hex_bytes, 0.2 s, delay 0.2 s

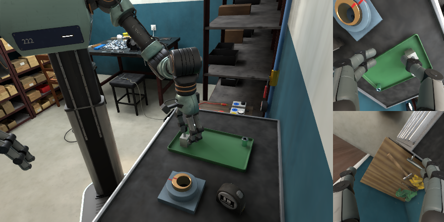R -374 279 296, 0 100 0, 97 0 23, 126, tips 0 -75 146, 12 74 147, -12 74 147. L 34 416 545, 0 100 -1, -44 1 90, 48, tips 0 33 145, 12 -32 146, -12 -32 146. Base. Camera 538, -4 51 86, 100 8 0

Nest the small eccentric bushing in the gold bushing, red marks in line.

8048037FE8008008000008008008008008008008008008006DC98D80B7F27E784898A800800800800800800800800800800800800
